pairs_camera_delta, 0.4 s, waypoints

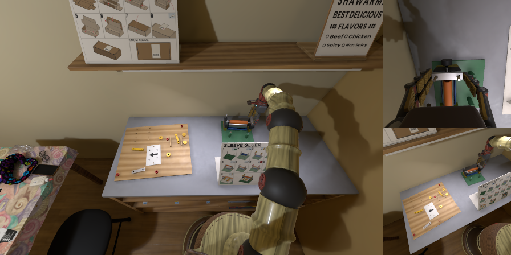R 460 -59 1073, -1 60 80, -8 80 -59, 83. Base. Camera 932, 0 -61 -79

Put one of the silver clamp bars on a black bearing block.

position x=+0 y=+7 z=+11 rotation rx=-0.2 ry=+0.3 rz=-0.2 grip=-10 | base forward=+0 left=+0 turn_left=+0.0
